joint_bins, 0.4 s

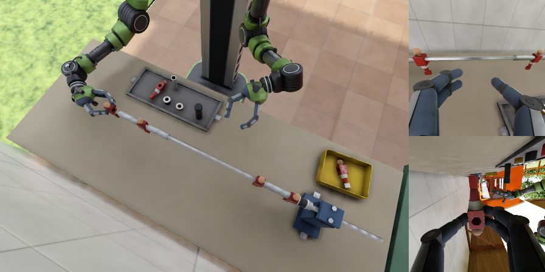R joints 18 23 64 -88 68 -4, 647 -159 127, 0 100 0, -100 0 0, 21, tips 0 -21 145, 12 18 146, -12 17 147. L joints 42 -9 125 79 -101 37, 498 311 179, 92 -19 -34, -20 -98 0, 51, tips 0 35 145, 12 -34 147, -12 -34 147. Torso joints 574. Base. Camera 838 361 889, -31 -16 -94, -45 89 -1

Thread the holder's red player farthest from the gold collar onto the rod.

125 131 124 128 130 123 13 128 128 128 128 128 128 128 128 128 128 128 128 128 128 128 105 128 128 128 128 128 128 128 128 128 128 128 128 128
